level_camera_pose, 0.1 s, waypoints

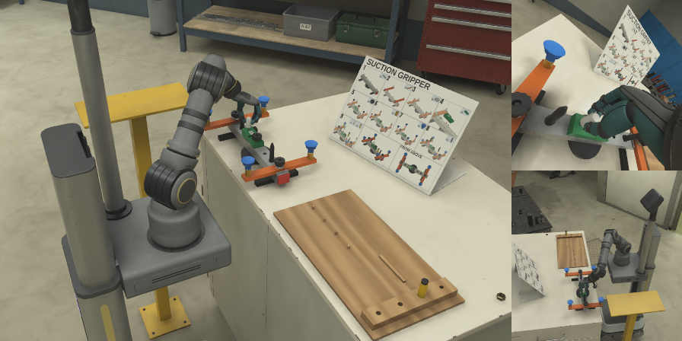R -18 877 1537, 0 100 2, 100 0 1, 12, tips 12 25 105, 20 50 106, 6 51 105. Base. Camera 1885, 0 57 82, 100 -1 0
R496719634500600502600500501012t500500500i500500500m500500500 B500500500

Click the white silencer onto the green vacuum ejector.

R496720634500600502600500501000t501506498i499495498m500500499 B501500500
